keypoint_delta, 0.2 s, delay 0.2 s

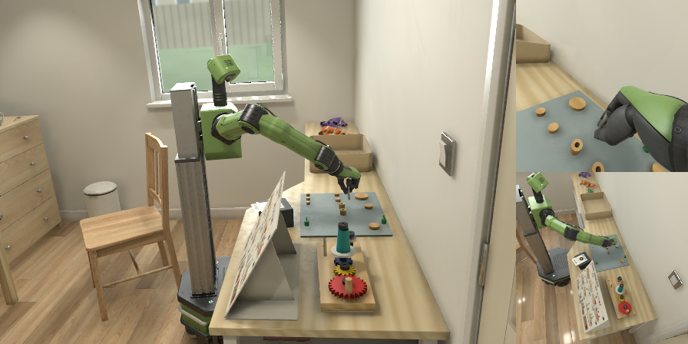R 311 644 1594, 6 96 27, 95 -14 28, 0, tips 15 37 124, 16 57 125, 7 44 63, -10 42 56. Base. Camera 737, -2 32 95, 100 6 0

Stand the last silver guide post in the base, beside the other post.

R495498458551497498560488488t501513496i502487495m500500500r500500500 B500500500
